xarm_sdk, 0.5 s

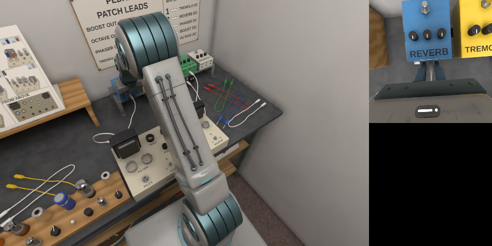R 675 6 105, 35 3 -94, 7 -100 0, 21. Base. Head -30 50. Camera -9 112 666, 56 -32 -76, -50 -87 0
arm.set_servo_cartesian([675.3, 6.0, 104.7, -179.8, -20.7, 3.8])
arm.set_gripper_position(159)
base.move(0.0, 0.0, 0.0)
head.move(-29.9, 49.6)

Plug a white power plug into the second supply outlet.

arm.set_servo_cartesian([663.8, 11.9, 122.5, -179.6, -21.3, 0.8])
